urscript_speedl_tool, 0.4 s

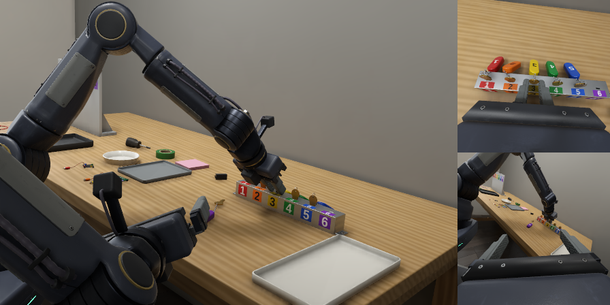R -75 254 611, 9 7 99, 90 -43 -5, 110. L 136 349 1079, 51 70 50, 70 0 -72, 20. Camera 405, 2 24 97, 100 -6 0

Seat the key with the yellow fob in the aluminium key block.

speedl(in_tool([0.000, 0.000, 0.000, 0.00, 0.00, 0.00]), a=5) # right
rq_move(0) # right
speedl(in_tool([-0.003, 0.001, 0.000, 0.00, 0.00, 0.00]), a=5) # left
rq_move(185) # left
